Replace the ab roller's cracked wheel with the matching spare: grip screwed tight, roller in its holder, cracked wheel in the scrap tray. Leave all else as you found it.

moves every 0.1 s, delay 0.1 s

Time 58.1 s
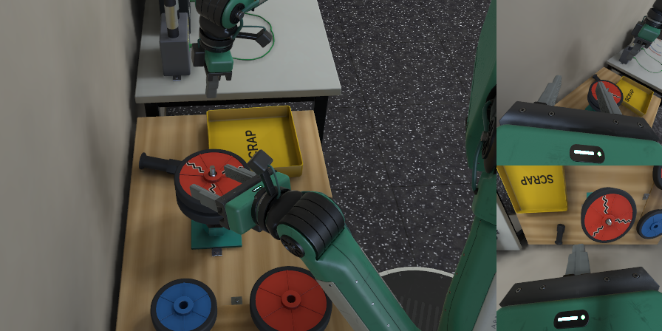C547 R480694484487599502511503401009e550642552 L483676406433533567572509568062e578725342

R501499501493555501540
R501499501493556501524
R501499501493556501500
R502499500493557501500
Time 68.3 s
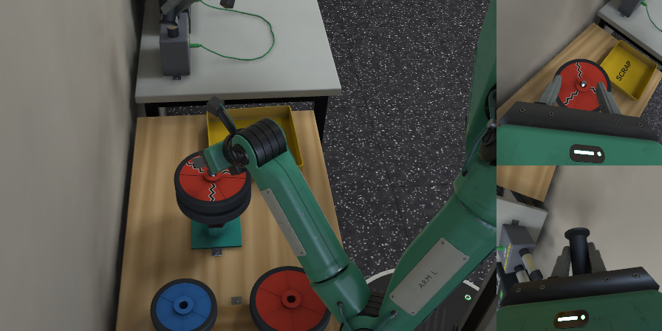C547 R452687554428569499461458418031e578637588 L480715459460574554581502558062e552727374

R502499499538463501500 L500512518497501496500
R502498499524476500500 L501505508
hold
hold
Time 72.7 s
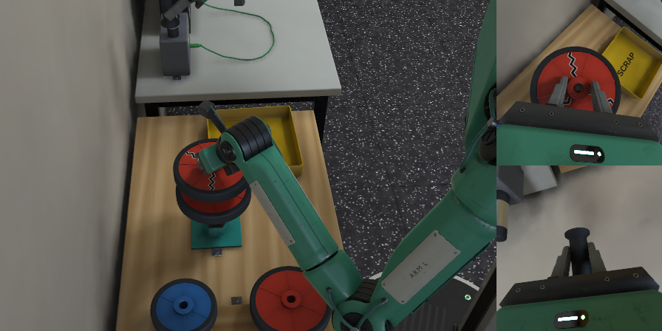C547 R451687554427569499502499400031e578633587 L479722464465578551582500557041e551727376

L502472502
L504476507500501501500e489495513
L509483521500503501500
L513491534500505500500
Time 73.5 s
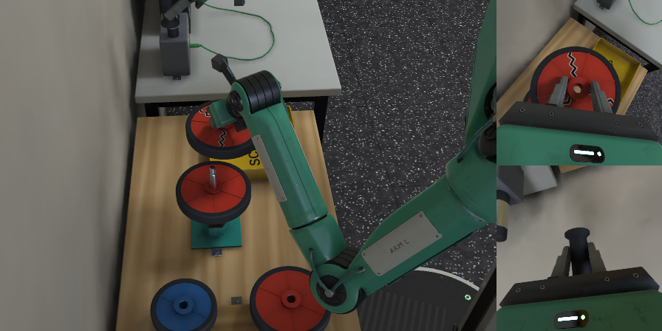C547 R451688554427569499501499400031e578633587 L487712488470578555588500548041e544724394

L517505545500507501500e499498529
L516511541501507500500e502499525
L515519536501507500500e505501520
L513525532500507500500e507502516
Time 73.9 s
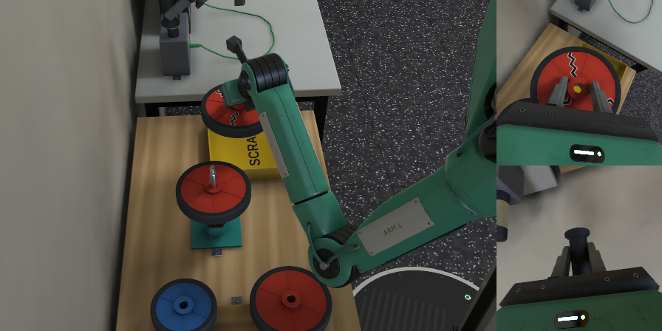C547 R451687554427569499502499400031e578633587 L494718506476578557592500539041e545724405

L512533529500508500500e509504512
L511538526501508500500
L510543524501507500500
L510543523500507500500
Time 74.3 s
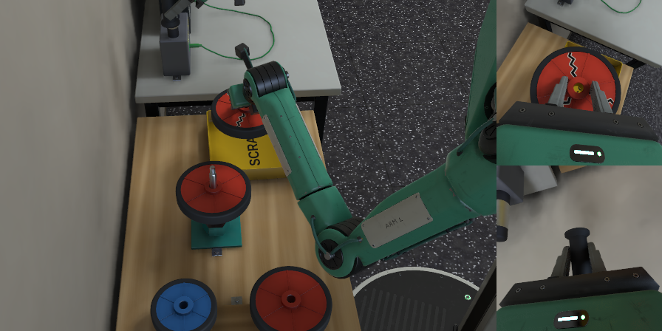C547 R451687554427569499501499400031e578633587 L498734519482578560596500528041e549725409

L510541522500507500500
L509537520500506500500e507501512
L506528514500505500500e506501511
L505518508e503500508
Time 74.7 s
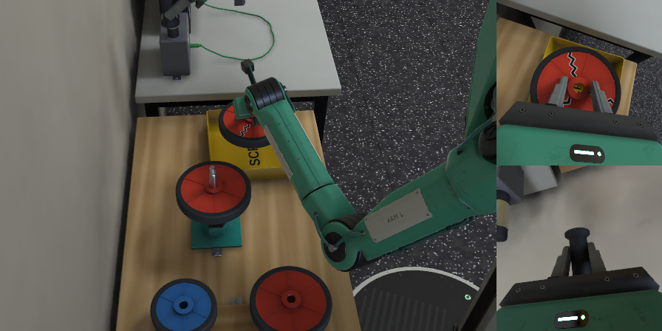C547 R451688554427569498501499400031e578633587 L502751528488578561598500519041e552726414

L502508502501501500500
hold
hold
hold
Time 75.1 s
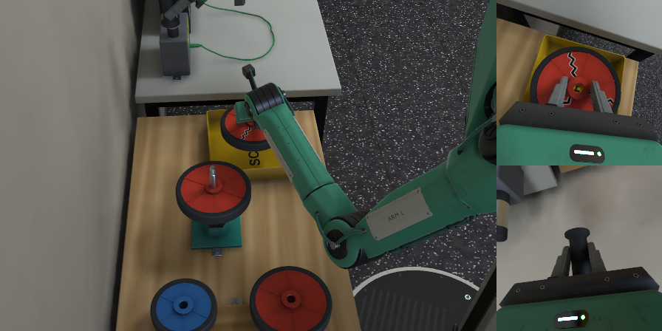C547 R451687554427569498502499400031e578633587 L502753529489578562598500518041e553726414

hold
hold
L501497498
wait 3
L501503501
L501509504
L501517507
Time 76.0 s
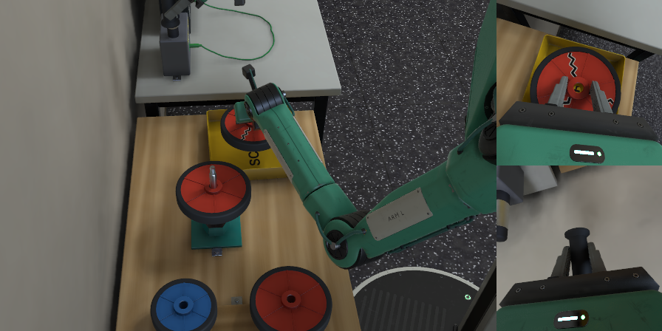C547 R451687554427569498502499400031e578633587 L502755530489578562598500518041e553726415

L501523507
L501526504
L501525500
L501519498
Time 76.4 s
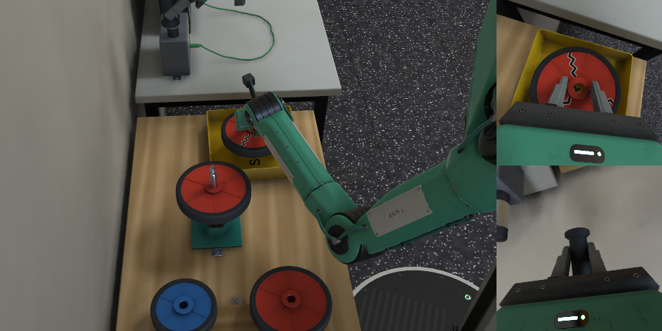C547 R451688554427569498501499400031e578633587 L502766532489578562598500518041e555726417

L501513498
L501507498
L501505498
hold
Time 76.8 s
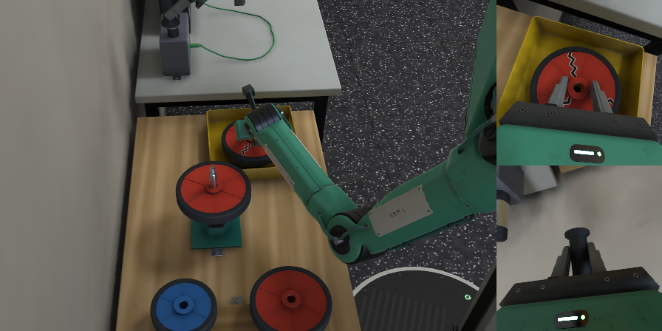C547 R451687554427569498502499400031e578633587 L502772532489578562598500518041e555727417

L501499499
hold
hold
L501500499500500500517
hold
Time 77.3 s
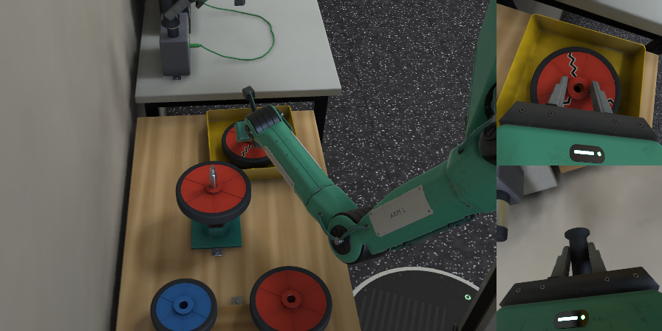C547 R451687554427569498502499400031e578633587 L502772532489578562598500518041e555727417

hold
hold
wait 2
L500491499500500500504
L500481498e498498502
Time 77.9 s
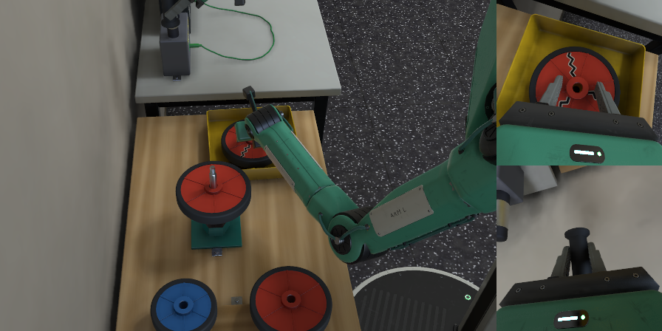C547 R451687554427569498502499400031e578633587 L502772532488578562598500518058e555727417

L501468496e497498499
L504460492e496499495
L507457483500499500500
L511463474499498500500
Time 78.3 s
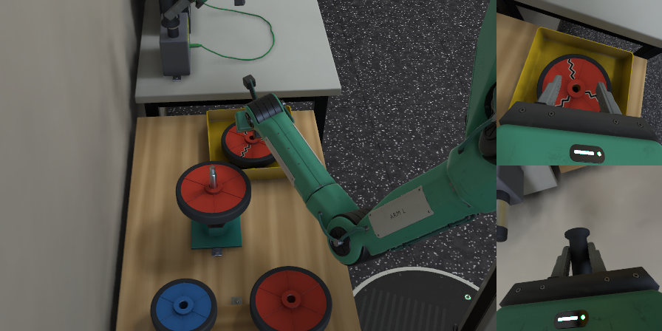C547 R451687554427569498502499400031e578633587 L503758530488578562598500519062e554727414

L515469464499497500500
L518475457500496500500
L519478452500495500500e514512464
L520478451500495499500e515510465
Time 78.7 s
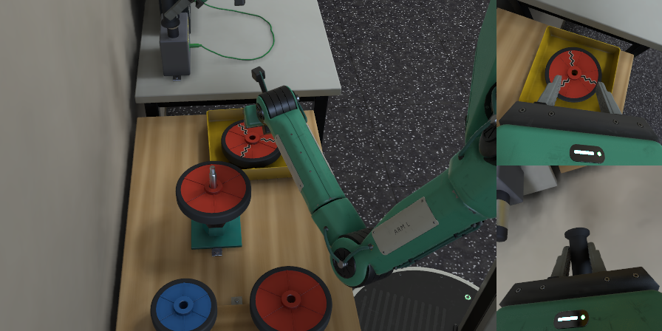C547 R451687554427569498502499400031e578633587 L508747517486578560597500523062e556730404

L520479451499496499500e514507465
L520480452499496500500
L519482451499495500500
L517484450499495499500
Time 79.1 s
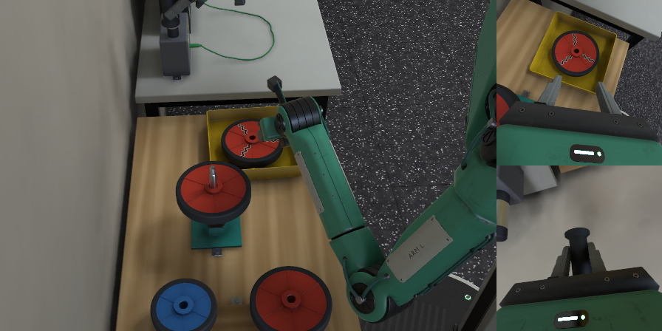C547 R451687554427569498502499400031e578633587 L517737495481579559595500530062e564734385

L514487450500496499500
L513491450500496500500
L511495449499495500500e519497459
L508498449499495499500e520495458
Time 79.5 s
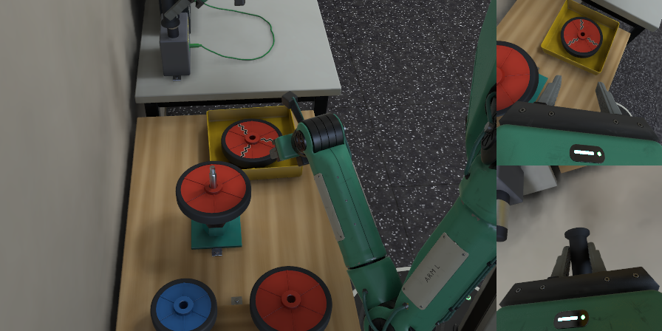C547 R451687554427569498502499400031e578633587 L523732474477579557593500537062e571733367

L505502449499495499500e521491455
L503506448499496500500e523486451
L501509448499496500500
L500512448499495500500
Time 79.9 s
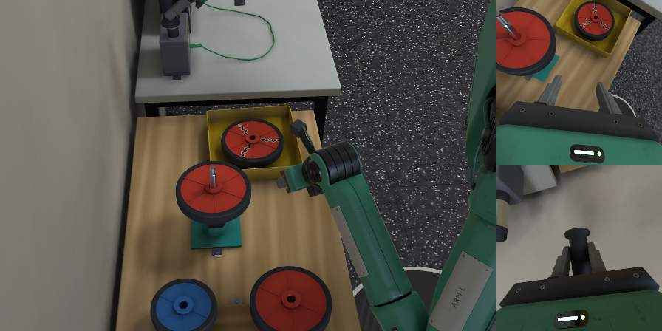C547 R451687554427569498502499400031e578633587 L524733452474580554590500543062e581728346

L498515448500495500500
L497517448500495500500
L496517447499495500500
L496517448499495500500e527469463
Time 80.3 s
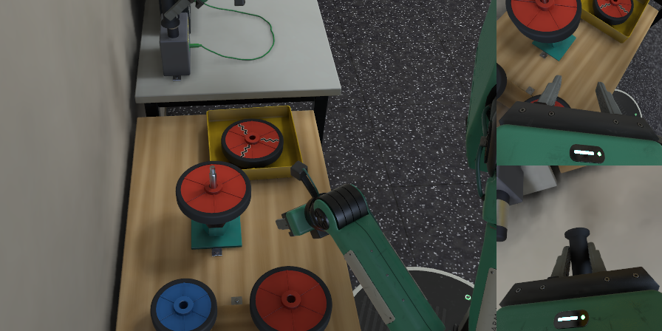C547 R451687554427569499502499400031e577633587 L523740429471580552587500549062e594715325

L496516450499495500500e526470469
L497515453499496500500e523472474
L498511464499497500500e516478482
L499507476
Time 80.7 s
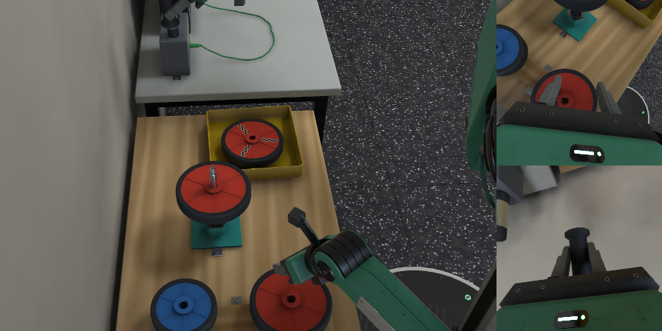C547 R451687554427569499502500400031e577634587 L521746409468581550584500555062e604703313

L500503489
L501501497500499500500
hold
hold
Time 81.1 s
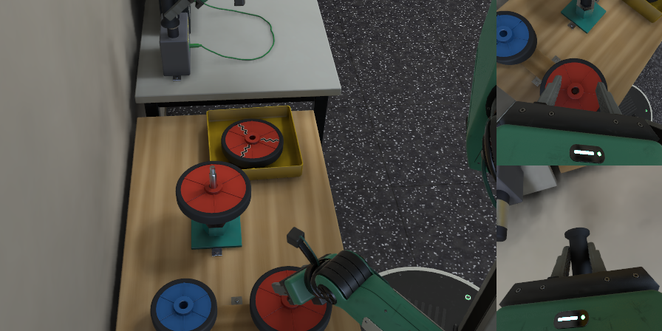C547 R451687554427569499502500400031e577633587 L520748404467581549583500556062e605701312

hold
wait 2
L502500501
hold
hold
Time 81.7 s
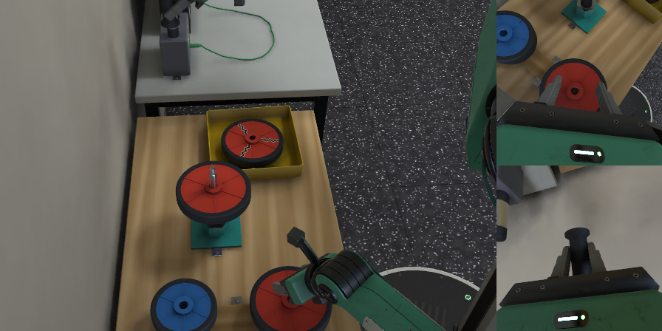C547 R451687554427569499502500400031e577633587 L521748405467581549583500556062e605701312

hold
L501505500500500500495
L501512499
L501519498
L501523497
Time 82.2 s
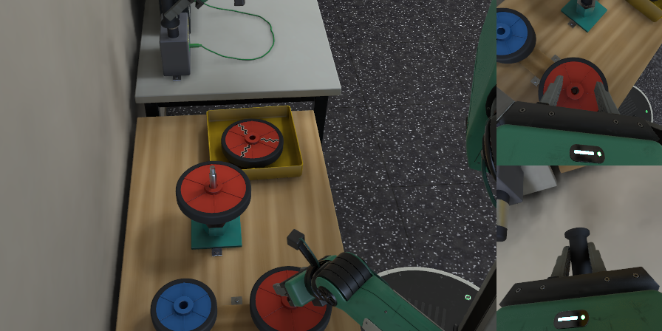C547 R451687554427569499502500400031e577633587 L520750405467581549583500556057e606702313

L501523498
L501520499
L501514500
L500508500
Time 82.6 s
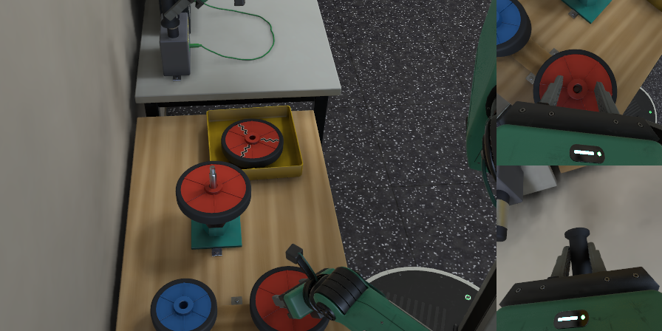C547 R451687554427569499502500400031e577633587 L521761404467581549583500556057e608705315

L501504500
hold
hold
L501499500500500500495
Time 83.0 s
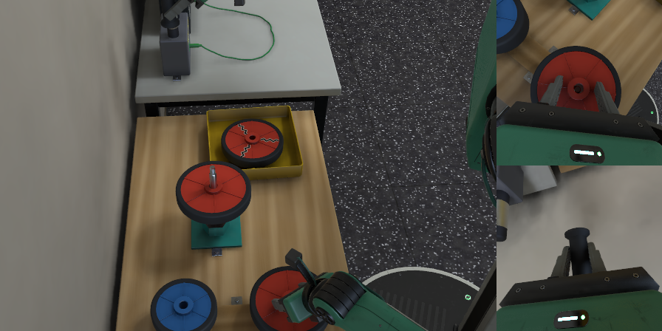C547 R451687554427569499502500400031e577633587 L521763404467581549583500556057e608705316

hold
L501499500500500500495
hold
L501499500500500500495
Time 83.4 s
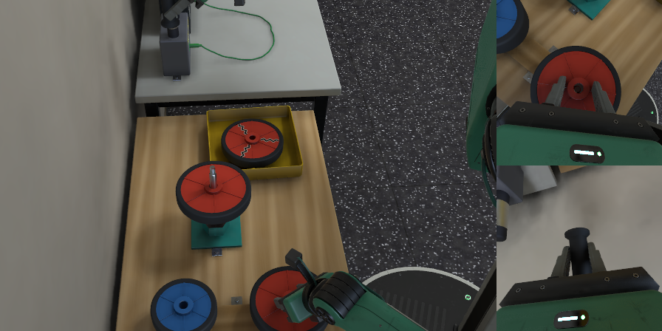C547 R451687554427569499502500400031e577633587 L521763404467581549583500556047e608705316

hold
L501499500500500500495
hold
hold
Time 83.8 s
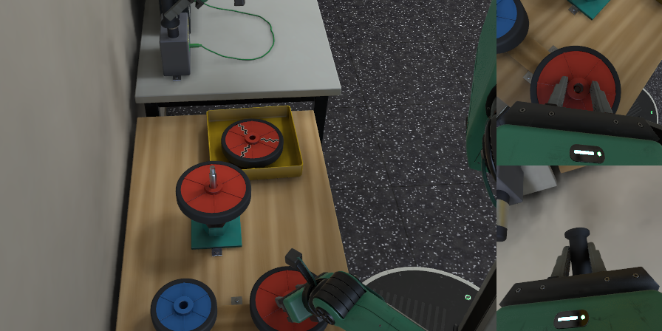C547 R451687554427569499502500400031e577633587 L521763404467581549583500556041e608705316

hold
L501491500500500500495
L501482500
L500473501
L500468502
L497466507
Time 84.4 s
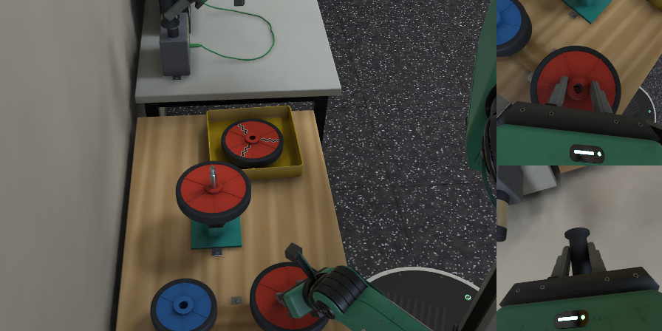C547 R451687554427569499502500400031e577633587 L520755404467581549583499556041e606703313

L493464512500500501500
L488460519
L484456525
L482454527
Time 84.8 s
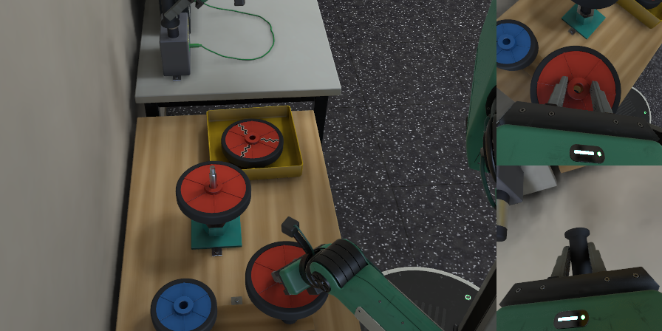C547 R451687554427569499501500400031e577633587 L516740410467581548583500556041e594706316

L483455527
L482457528
L481461530
L478468533
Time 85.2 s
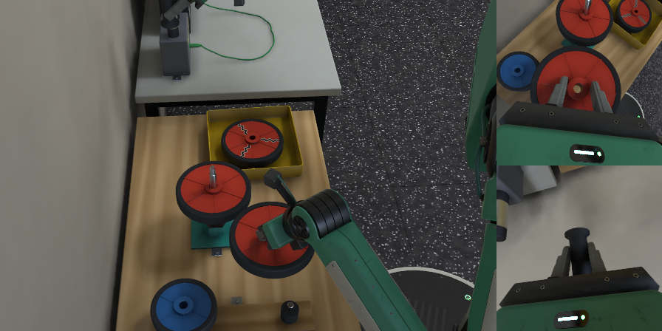C547 R451687554427569499501500400031e577633587 L508722422467581548583500556041e573710325

L476475536
L474482538
L473488540500499501500
L472495543e466511550
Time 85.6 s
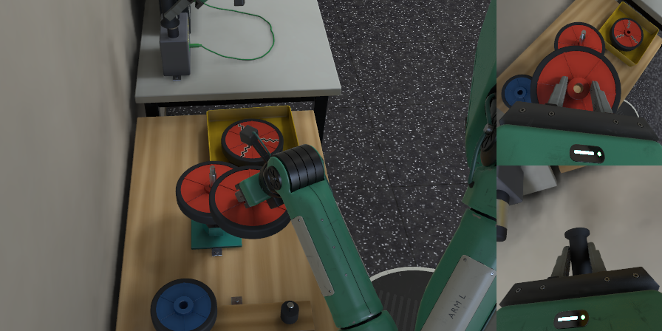C547 R451687554427569499501500400031e578633587 L497714438467581548583500556041e554715343

L471499544e470509551
L471501543501500500500
L473501539
L480501530
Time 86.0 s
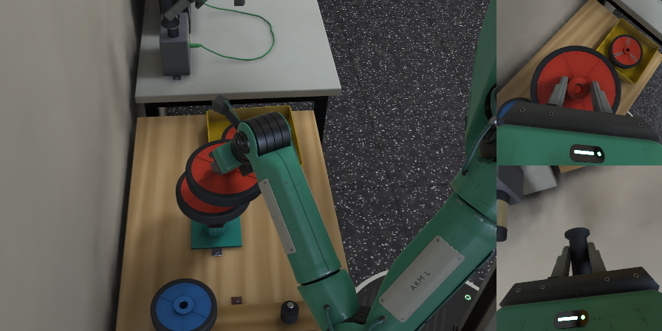C547 R451688554427569499501500400031e578633587 L484714456467581548582500557041e542717363

L488500519
L495498508
hold
L501498499
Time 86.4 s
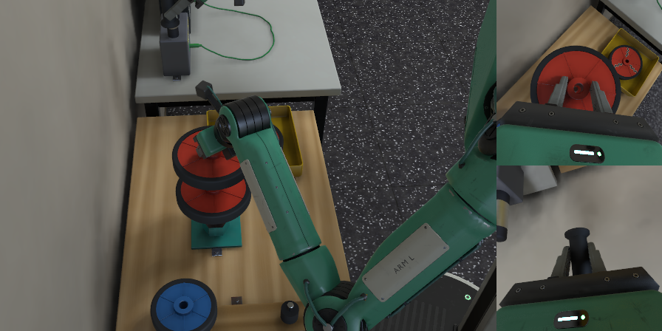C547 R451687554427569499502499400031e578633587 L479715464467581548582500557041e539717369

hold
L501499499
L502503499
L502508499
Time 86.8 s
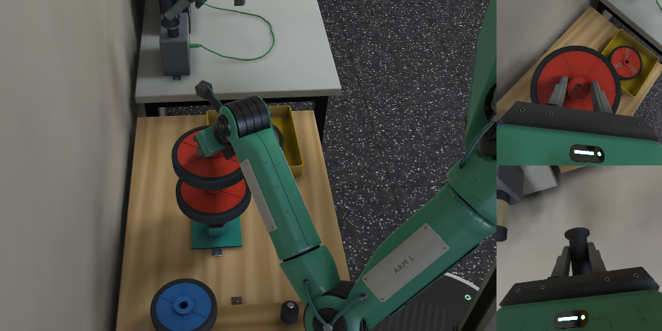C547 R451687554427569499502499400031e578633587 L479715464467581548582500557041e540717368

L501511499
L501511499
L501512499
L501513499
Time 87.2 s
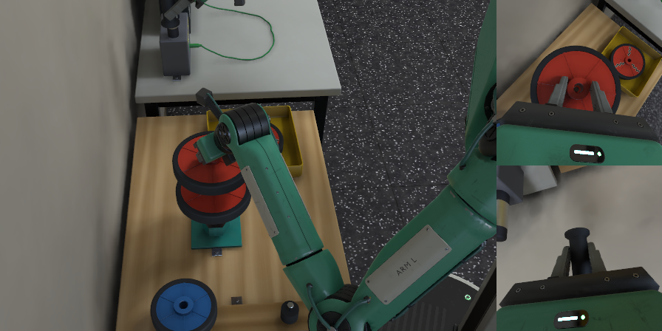C547 R451687554427569499502499400031e578633587 L479721464467581548582500557041e542718367

L501513499
L502513499
L502515499e508507501
L502516499e509507502
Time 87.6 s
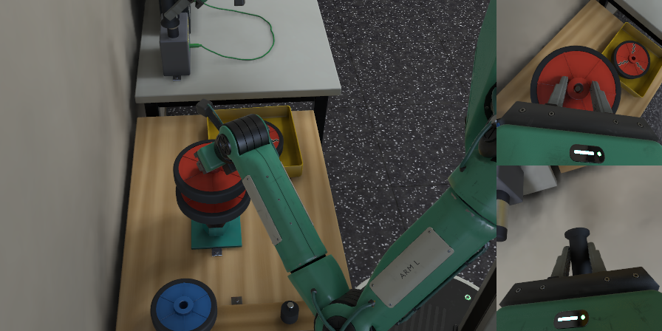C547 R451687554427569499502499400031e578633587 L479728464466581548582500557041e545721366

L501513500e506504501
L501509500
L502504499
L502500499
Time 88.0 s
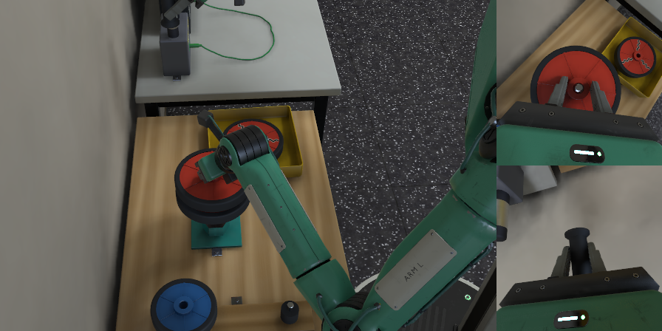C547 R451687554427569499502499400031e578633587 L479733464466581548582500557041e548722366

hold
hold
L501502500500500500517
hold
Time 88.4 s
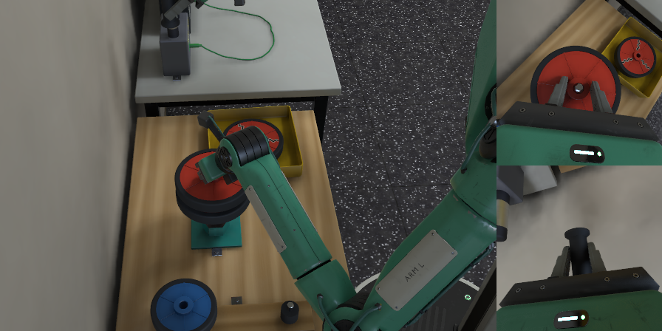C547 R451687554427569499502499400031e578633587 L479733464466581549582500557056e548722366

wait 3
L501501499
hold
hold
R504500492501499500500 L501493499
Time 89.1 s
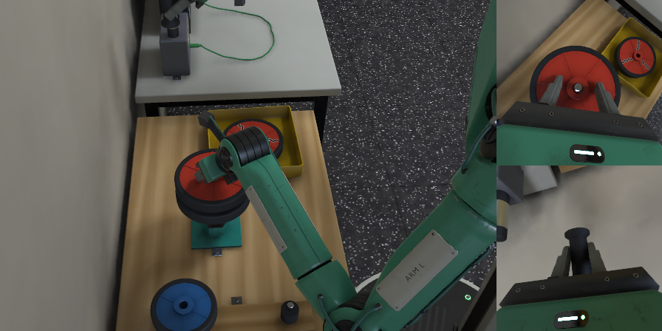C547 R451687554427569499502499400031e578633587 L479733464466581548582500557058e548722366

R506502483 L501483498
R510505471500497500500 L502471493500499500500
R514508461500496500500 L505466486500498500500
R516510454500495500500 L510472471501496501500
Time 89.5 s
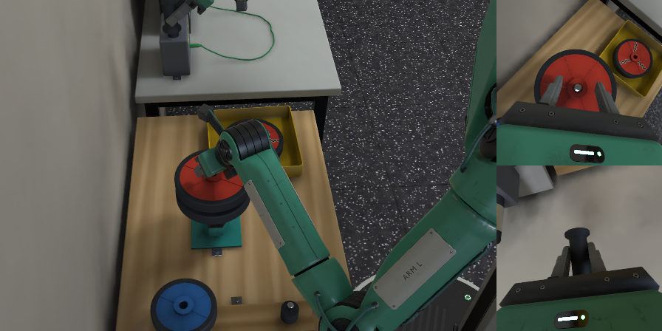C547 R454690545428569497505500400031e577634586 L479725462466581548581500558058e544719364

R517511451500495500500 L513482457502494501500
R517511449499495500500 L515488447502493501500e524497459
R517510449500495500500 L516490446501492502500
R517511450500495500500 L516491447501492502500
